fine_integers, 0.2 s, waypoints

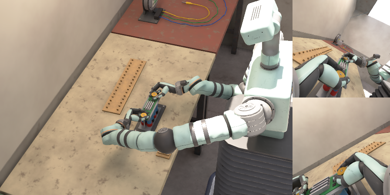R 511 10 96, 56 79 -26, 82 -58 1, 7, tips 14 24 104, 14 46 103, 5 41 54. L 500 123 97, -81 -52 -26, -54 84 0, 4, tips 15 -25 103, 14 -44 103, 6 -38 49. Base. Camera 72 1237 1422, 25 -65 -71, -95 -31 -5
51077,985,9583,-18927,-9862,-14500,696,1430,2396,10362,1418,4610,10339,529,4094,5423,50003,12289,9716,5220,-17742,4014,356,1528,-2482,10325,1430,-4436,10282,553,-3761,4916,0,0,0

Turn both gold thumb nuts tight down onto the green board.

50665,626,9647,-18985,-9780,-14551,1429,1330,1596,10362,1318,5610,10339,529,3894,5723,50492,12702,9733,5237,-17764,3993,1246,1428,-1582,10325,1330,-5736,10382,553,-3661,5316,13,-13,-7
